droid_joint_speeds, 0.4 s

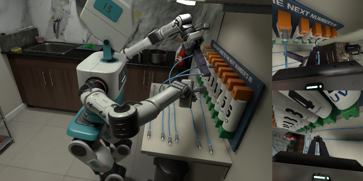R joints 110 51 -102 110 -75 32 -110, 540 -45 118, 44 72 -55, -2 -60 -80, 13. L joints 124 4 -82 63 -73 69 -103, 538 -148 308, 43 -56 -71, 1 -78 62, 13. Torso joints 266. Base. Camera 326 -859 582, -10 87 -48, 99 14 4

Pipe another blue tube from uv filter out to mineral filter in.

[-0.04, -0.05, 0.01, -0.12, 0.18, -0.01, -0.22, 1.00, -0.04, -0.08, 0.00, -0.15, 0.01, -0.01, -0.12, 1.00, 0.002, 0.000, 0.000, 0.000]
